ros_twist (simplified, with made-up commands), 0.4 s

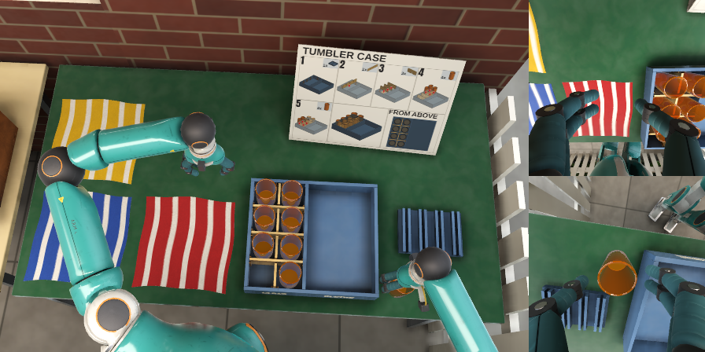R 470 -290 99, -1 0 -100, -59 81 1, 79, tips 0 -49 145, 12 47 147, -12 47 147. L 473 258 198, 0 1 -100, 35 -94 -1, 50, tips 0 34 146, 12 -33 146, -12 -33 146. Base. Camera 129 -93 1461, 29 17 -94, 47 -88 -1

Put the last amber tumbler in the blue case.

right_twist: {linear: {x: 0.000, y: 0.000, z: -0.041}, angular: {x: 0.00, y: 0.00, z: 0.00}}
right_gripper: {position: 0.080}
right_thumb: {thumb_x: 0.000, thumb_y: 0.000, thumb_z: 0.000}
right_index: {index_x: 0.000, index_y: 0.000, index_z: 0.000}
right_middle: {middle_x: 0.000, middle_y: 0.000, middle_z: 0.000}
left_twist: {linear: {x: 0.000, y: 0.000, z: 0.000}, angular: {x: 0.00, y: 0.00, z: 0.00}}
left_gripper: {position: 0.050}
left_thumb: {thumb_x: 0.000, thumb_y: 0.000, thumb_z: 0.000}
left_index: {index_x: 0.000, index_y: 0.000, index_z: 0.000}
left_middle: {middle_x: 0.000, middle_y: 0.000, middle_z: 0.000}
cmd_vel: {linear: {x: 0.000, y: 0.000}, angular: {z: 0.000}}
